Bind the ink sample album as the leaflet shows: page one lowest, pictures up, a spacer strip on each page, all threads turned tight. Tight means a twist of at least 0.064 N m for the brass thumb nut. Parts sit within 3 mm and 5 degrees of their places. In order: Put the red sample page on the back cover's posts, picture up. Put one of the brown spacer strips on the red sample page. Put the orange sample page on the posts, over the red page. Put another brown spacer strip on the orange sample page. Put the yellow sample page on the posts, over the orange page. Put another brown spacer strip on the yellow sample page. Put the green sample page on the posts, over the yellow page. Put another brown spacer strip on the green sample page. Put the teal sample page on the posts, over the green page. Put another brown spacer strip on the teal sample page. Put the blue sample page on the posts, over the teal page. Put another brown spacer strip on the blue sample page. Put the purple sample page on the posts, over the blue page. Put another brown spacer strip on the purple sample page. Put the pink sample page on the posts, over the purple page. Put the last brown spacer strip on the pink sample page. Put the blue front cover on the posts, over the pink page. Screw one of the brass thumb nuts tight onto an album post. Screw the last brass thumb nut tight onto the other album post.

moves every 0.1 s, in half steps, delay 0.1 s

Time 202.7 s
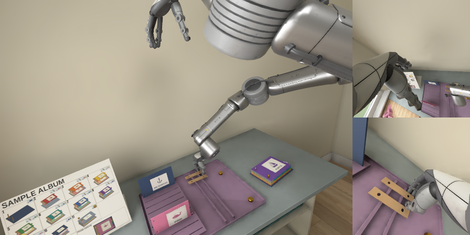C523 R505669444500600500461500592024t515531634i524571635m507571635r489571631e582565441 L498497405500600500587500451103t509510633i525388635m506387635r489387631e529494317

Rt500499501i501501501
hold
hold
hold
hold
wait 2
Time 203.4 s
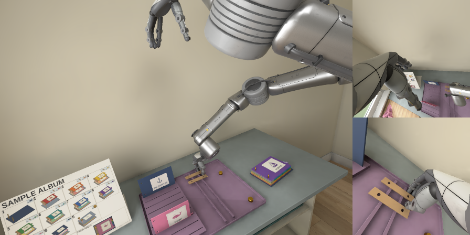C523 R505668444500600500461500592024t515531634i525570636m506571635r489571631e582565441 L498497405500600500587500451103t509510633i525388635m506387635r489387631e529494317

Rt500498500i500502500
hold
hold
Ri500502500
hold
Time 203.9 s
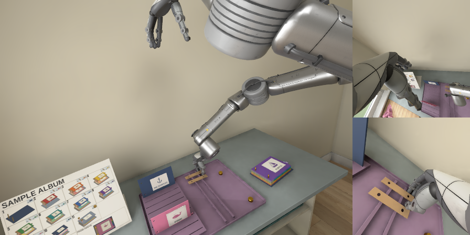C523 R505669444500600500461500592024t515531634i525571635m506571635r489571631e582565441 L498497405500600500587500451103t509510633i525388635m506387635r489387631e529494317

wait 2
Rt500501500i500498500m501498500r500498500
R504498499t501504500i500496500m501495500r500496500
Rm500495500r500496500
Rt501504500i500495500m500495500r500496500
Rt500502500i500495500m500495500r500496500
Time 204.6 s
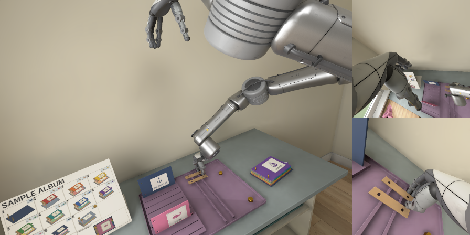C523 R505668444500600500461500592019t516532634i525568635m507566635r489567631e582565442 L498497405500600500587500451103t509510633i525388635m506387635r489387631e529494317

Rt500500499i500497500m500500499r500496500
Rt501508498i499497499m500498499r500496500
Rt502517495i499494497m500496498
Rt502522494i498491497m499494498
Rt502519494i499490497m499493497
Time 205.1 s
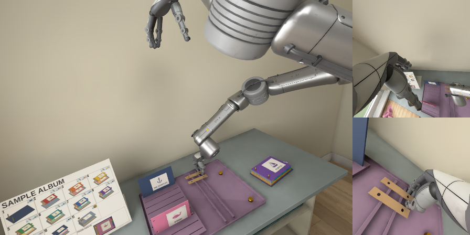C523 R505669444500600500461500592015t516534634i525566635m507566635r489562631e582565441 L497497405500600500587500451103t509510633i525388635m506387635r489387631e529494317

R502496499t502518494r500499500
R502492499t501518494i499489496m500492497
R502478499t501518494
R506460498t501518494
R515442494499506498500t501518494
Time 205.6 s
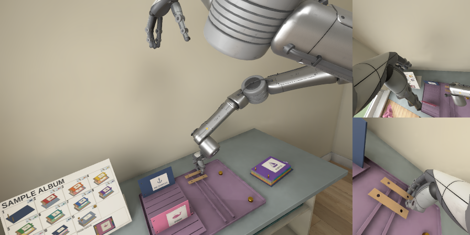C523 R505666444500600500461500592015t516535634i525566635m507566636r489561631e582563442 L497497405500600500587500451103t509510633i525388635m506387635r489387631e529494317

R528430488499514498500t501518494
R555442474500528500500t501518494
R583460464500544500500t501518494
R602478456499554498500t501518494
R610486450501560496500t501518494
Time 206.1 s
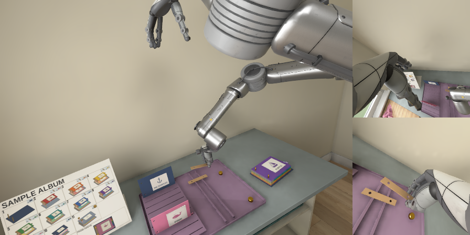C523 R519652438499600500484500599015t516535634i525566635m507566636r489561631e583550447 L498497405500600500587500451103t509510633i525388635m506387635r489387631e529494317

R616490448501562496500t501518494
R616490448499562496500t501518494
R616490448499562496500t501518494
R616492448499562496500t501518494
R617490450501562498500t501518494
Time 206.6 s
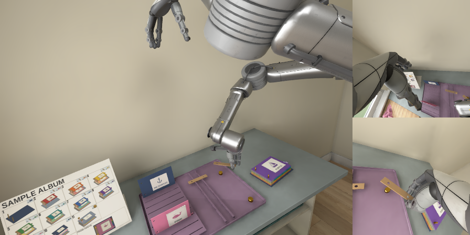C523 R549650425499600500539501592015t516535634i525566635m507566636r489561631e585550451 L498497405500600500587500451103t509510633i525388635m506387635r489387631e529494317

R616490448501562496500t501518494
R612492449499560496500t501518494
R607496453499558496500t501518494
R587506463499546498500t501518494
R561516474499532498500t501518494
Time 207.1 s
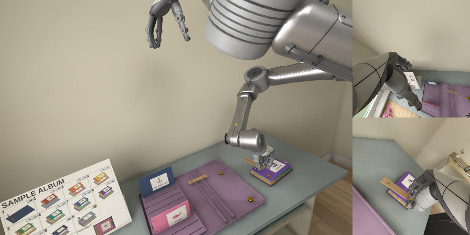C523 R578648413499600501581500559015t516535634i525566635m507566636r489561631e591556458 L498497405500600500587500451103t509510633i525388635m506387635r489387631e529494317

R533520484499518496500t501518494
R512518492t501518494
R503510497t500518494
Rt500518494
Rt500518494
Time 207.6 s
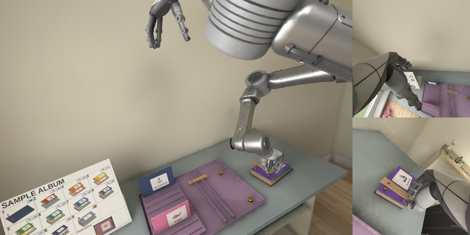C523 R583652410501600500587499550015t516535634i525566635m507566636r489561631e593562460 L498497405500600500587500451103t509510633i525388635m506387635r489387631e529494317

Rt500518494
R502500499t500518494
R502506499499500498500t500518494
R502512499499498496500t500518494
R502518501501496496500t500518494
R502524501500496494500t500518494
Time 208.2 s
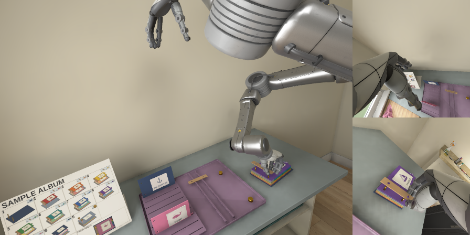C523 R584654410503600500586498551015t516535634i525566635m507566636r489561631e593563459 L498497405500600500587500451103t509510633i525388635m506387635r489387631e529494317

R502524501t500518494i498490497
R502520499t500518494m500492496
R502514499t500518494
R502512499t500518494
R502508499t500518494
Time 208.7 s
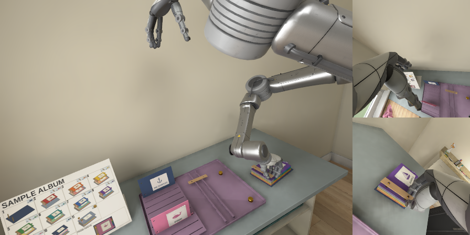C523 R584659411505600500585495552015t516535634i524566635m507566635r489561631e593567457 L498497405500600500587500451103t509510633i525388635m506387635r489387631e529494317

R502506499t500518494m499492497
Rt500518494
Rt500518494
Rt500518494
Rt500518494
Rt500518494
Rt499517494
Rt499517494
R502500499500498500500t499518494
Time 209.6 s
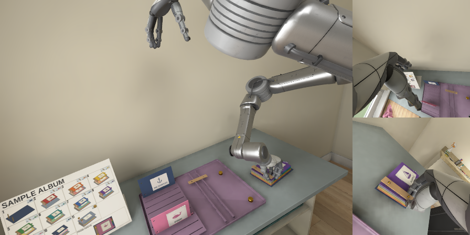C523 R584661411505600500585496552015t516535634i524566635m507566635r489561631e593568457 L498497405500600500587500451103t509510633i525388635m506387635r489387631e529494317

Rt499518494
Rt499518494
Rt499518494
Rt499518494
Rt499518494
Rt499517494
Rt499513496i500492497m500494497
Rt500505499i500497499m500498499
Rt500499500i500501500m500501500
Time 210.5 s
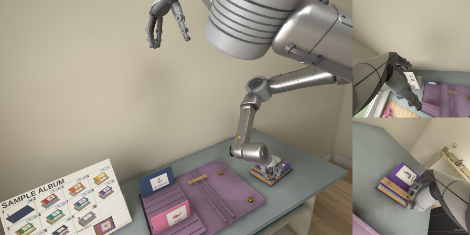C523 R584661411505600500585495553015t516535634i525566635m507566635r489561631e593568457 L498497405500600500587500451103t509510633i525388635m506387635r489387631e529494317

Rr500501500
Ri499501500m500501500r500502500
Rt500500499i499501500m500501500r500502500
Rt500498500i500503500m500503500r500504500
Rt499496500i500504500m500504500r500504500
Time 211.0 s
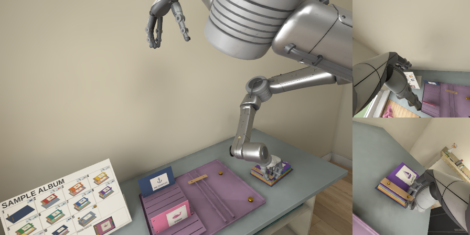C523 R584661411505600500585495553019t516533634i524568635m507568635r489562631e593568457 L498497405500600500587500451103t509510633i525388635m506387635r489387631e529494317

Rm500504500r500504500
Rt500499500r500506500
Ri501500500r500506500
hold
hold
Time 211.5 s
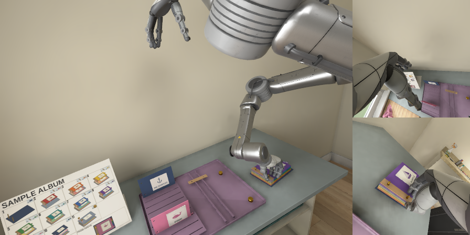C523 R584661411505600500585496553026t515529634i524572635m507572635r489571631e593568457 L498497405500600500587500451103t509510633i525388635m506387635r489387631e529494317

hold
Rt500499500
R502496499
R502492499
R502480499
R499466498500498500500
R485454492501492504500
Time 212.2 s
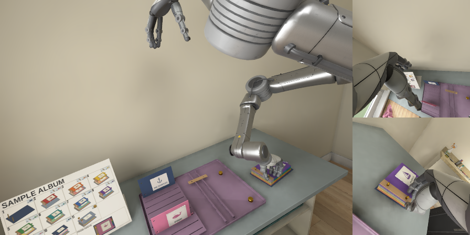C523 R584659411505600500585496553027t515529634i525572635m507572635r489572631e593567457 L498497405500600500587500451103t509510633i525388635m506387635r489387631e529494317

R465448485502486508500
R435452475504474515500
R410458468506462521500
R393466462507456525500
R387470460508454527500
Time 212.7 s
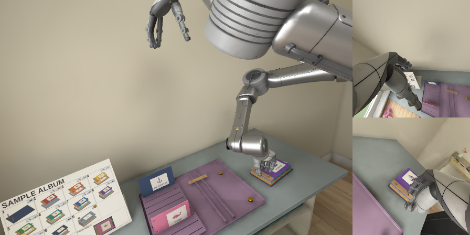C523 R570647406495600502573502568027t515529634i525572635m507572635r489572631e585557450 L498497405500600500587500451103t509510633i525388635m506387635r489387631e529494317

R387470460508452527500
R387470462508452529500
R387470462506452529500
R385472462506452529500
R384472465506452529500
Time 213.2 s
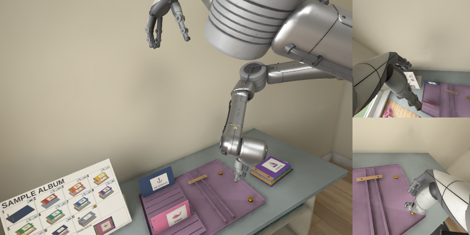C523 R539640395471596501537510593027t515529634i525572635m507572635r489572631e576546433 L497497405500600500587500451103t509510633i525388635m506387635r489387631e529494317

R386470464506452529500
R386470464506452529500
R386472466506450529500
R384472466506450529500
R389476469506454529500
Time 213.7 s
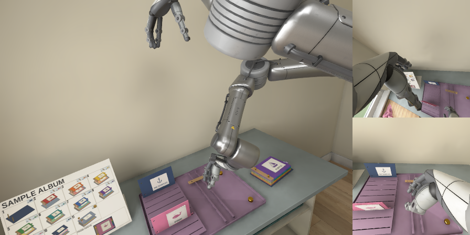C523 R503632383449585486486507599027t515529634i525572635m507572635r489572631e572539421 L497497404500600500587500451103t509510633i525388635m506387635r489387631e529494317

R412494475505462526500
R437512483503472518500
R466524491501484512500
R489524499
R501516502
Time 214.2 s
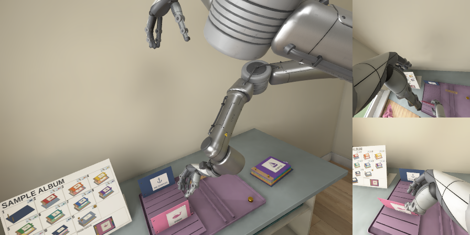C523 R485632377442577475461500592027t515529634i525572635m507572635r489572631e571543416 L497497405500600500587500451103t509510633i525388635m506387635r489387631e529494317

hold
hold
hold
Rt500502501i500496500m500496500r500497500
Rt501504501i500495500m500495500r500496500
Rt501505500i500495500m500495500r500496500
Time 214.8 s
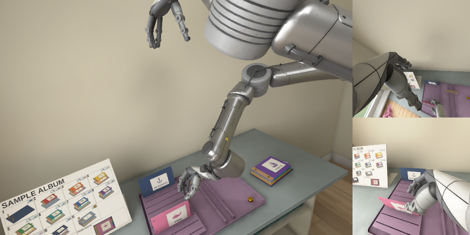C523 R484634377441577475461500592026t515529634i525571636m507571636r489572631e571545416 L497497405500600500587500451103t509510633i525388635m506387635r489387631e529494317

Rt500502500i500499500m500499500r500497500
Rt501507498i499496499m500498499
Rt500501500i500499500m500499500
R504504501502500501500t500503500i500498500m500499500
R506516500505500503500t500507498i500496499m500497499
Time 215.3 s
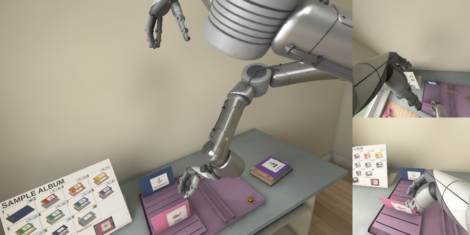C523 R484634377441577475461500592013t516536634i525565635m507566635r489567631e571545416 L497497405500600500587500451103t509510633i525388635m506387635r489387631e529494317

R506528498507500504500t500500501i500501500m500499500
R506534498509500504500t500497500
R506536498507500504500t499496501
R506532500m500501500
R504526501
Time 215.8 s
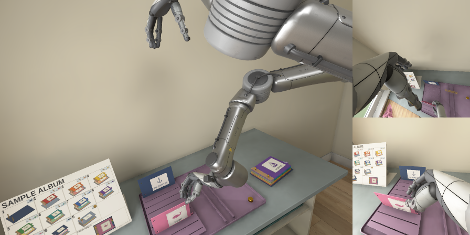C523 R485642377439576479461493592013t516536634i525566635m507565635r489567631e571551412 L497497404500600500587500451103t509510633i525388635m506387635r489387631e529494317

R502518501
R504510501
R504502501
hold
hold
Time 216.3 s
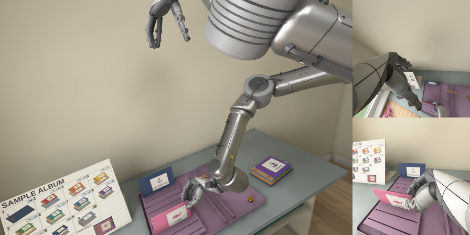C523 R485647377438576480461493592014t516535634i525566635m507566635r489567631e571555410 L497497405500600500587500451103t509510633i525388635m506387635r489387631e529494317

Rt501504500i500497500m500497500r500497500
Rt501505500i500495500m500495500r500496500
Rt501505500i500495500m500495500r500496500
Rt501504500i500495500m500495500r500496500
Rt501504500i500495500m500495500r500496500
Rt501504500i500495500m500495500r500496500
